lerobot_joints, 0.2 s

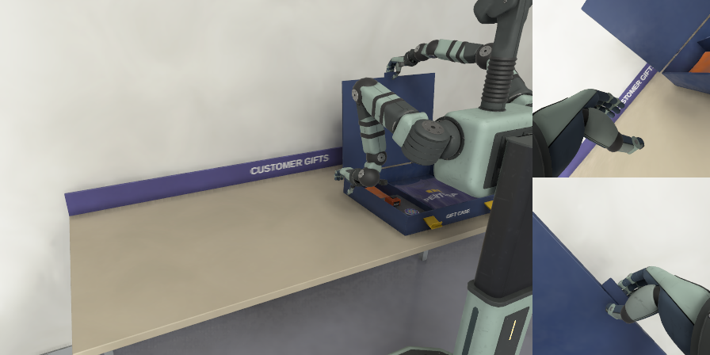R joints 132 15 27 53 22 -13 -28, 761 -247 510, 44 -1 -90, 90 -2 44, 21, tips 13 23 104, 18 56 105, 3 56 105, -10 57 103. L joints 112 -1 12 129 37 82 27, 475 171 163, 49 -4 -87, -87 7 -49, 58, tips 12 -4 104, 17 -75 106, 3 -74 106, -10 -75 102. Torso joints 832. Base. Camera -697 1034 813, 84 -38 -40, -41 -91 -1
{"right_j1.pos": 132.3, "right_j2.pos": 15.0, "right_j3.pos": 27.1, "right_j4.pos": 53.5, "right_j5.pos": 21.8, "right_j6.pos": -13.4, "right_j7.pos": -28.5, "right_grip.pos": 26, "right_thumb_x.pos": 12.7, "right_thumb_y.pos": 22.7, "right_thumb_z.pos": 104.2, "right_index_x.pos": 17.8, "right_index_y.pos": 56.1, "right_index_z.pos": 105.3, "right_middle_x.pos": 3.2, "right_middle_y.pos": 56.4, "right_middle_z.pos": 105.2, "right_ring_x.pos": -9.9, "right_ring_y.pos": 57.2, "right_ring_z.pos": 103.0, "left_j1.pos": 112.2, "left_j2.pos": -1.2, "left_j3.pos": 11.7, "left_j4.pos": 129.1, "left_j5.pos": 36.7, "left_j6.pos": 82.2, "left_j7.pos": 27.4, "left_grip.pos": 72, "left_thumb_x.pos": 12.4, "left_thumb_y.pos": -3.8, "left_thumb_z.pos": 104.3, "left_index_x.pos": 17.5, "left_index_y.pos": -74.9, "left_index_z.pos": 105.6, "left_middle_x.pos": 3.1, "left_middle_y.pos": -74.4, "left_middle_z.pos": 105.6, "left_ring_x.pos": -10.3, "left_ring_y.pos": -74.8, "left_ring_z.pos": 102.1, "t1.pos": 832.0, "forward.pos": 0.0, "left.pos": 0.0, "turn_left.pos": 0.0}

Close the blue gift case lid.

{"right_j1.pos": 133.9, "right_j2.pos": 15.9, "right_j3.pos": 27.2, "right_j4.pos": 56.8, "right_j5.pos": 21.9, "right_j6.pos": -11.5, "right_j7.pos": -28.2, "right_grip.pos": 26, "right_thumb_x.pos": 12.8, "right_thumb_y.pos": 22.5, "right_thumb_z.pos": 104.2, "right_index_x.pos": 17.7, "right_index_y.pos": 55.8, "right_index_z.pos": 105.2, "right_middle_x.pos": 3.2, "right_middle_y.pos": 56.5, "right_middle_z.pos": 105.2, "right_ring_x.pos": -10.4, "right_ring_y.pos": 56.3, "right_ring_z.pos": 102.0, "left_j1.pos": 112.2, "left_j2.pos": -1.1, "left_j3.pos": 11.7, "left_j4.pos": 129.1, "left_j5.pos": 36.7, "left_j6.pos": 82.2, "left_j7.pos": 27.3, "left_grip.pos": 72, "left_thumb_x.pos": 12.5, "left_thumb_y.pos": -3.3, "left_thumb_z.pos": 104.4, "left_index_x.pos": 17.4, "left_index_y.pos": -75.3, "left_index_z.pos": 105.5, "left_middle_x.pos": 3.1, "left_middle_y.pos": -73.9, "left_middle_z.pos": 105.7, "left_ring_x.pos": -10.3, "left_ring_y.pos": -75.0, "left_ring_z.pos": 102.1, "t1.pos": 832.0, "forward.pos": 0.0, "left.pos": 0.0, "turn_left.pos": 0.0}
